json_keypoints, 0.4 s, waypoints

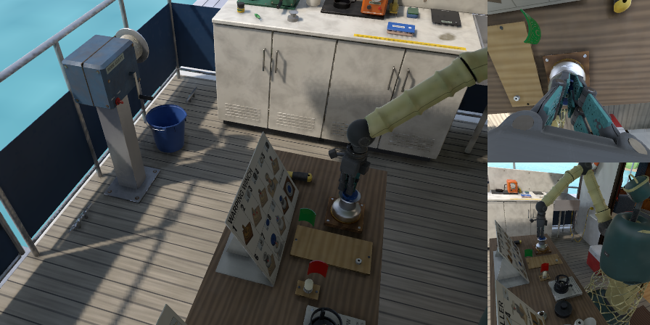R 628 -337 962, 1 2 -100, -36 -93 -2, 9. Camera 654 686 1960, 24 -70 -68, -95 -32 0
{"arm": {"points": [626.7, -338.9, 1082.3, 633.0, -323.1, 962.6, 622.6, -350.3, 962.0]}}

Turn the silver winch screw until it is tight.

{"arm": {"points": [615.3, -345.8, 1081.9, 625.1, -342.7, 961.9, 605.9, -348.2, 961.9]}}
